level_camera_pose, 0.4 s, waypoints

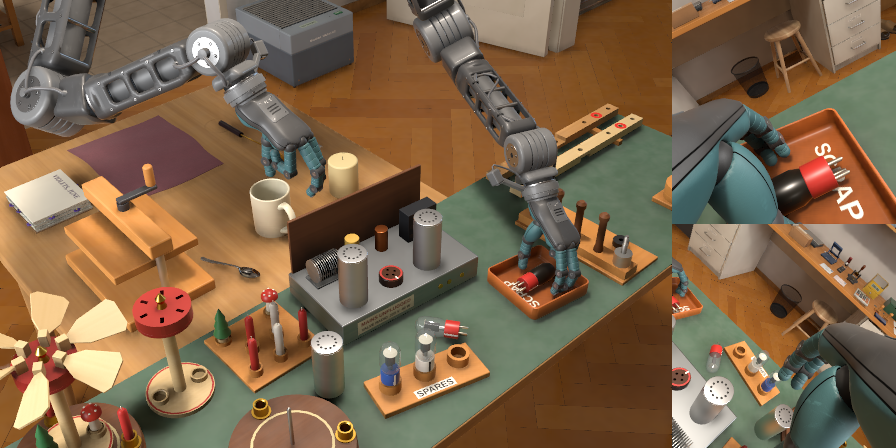R -94 707 1050, 1 100 -1, 80 -2 -60, 71, tips 15 4 125, 24 90 125, 6 90 126, -10 40 66. L 328 986 1127, -17 98 -13, -58 0 81, 69, tips 15 -5 125, 23 -89 125, 6 -89 125, -10 -40 64. Base. Camera 1770, -2 61 80, 100 4 0
R476677513501600499580498440071t500500500i500500500m500500500r500500500 L582746532483598487442500581069t500500500i500500500m500500500r500500500 B500500500

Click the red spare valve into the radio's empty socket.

Ri500501500 L582744532483598487442500581070i500499500m500499500r500500501
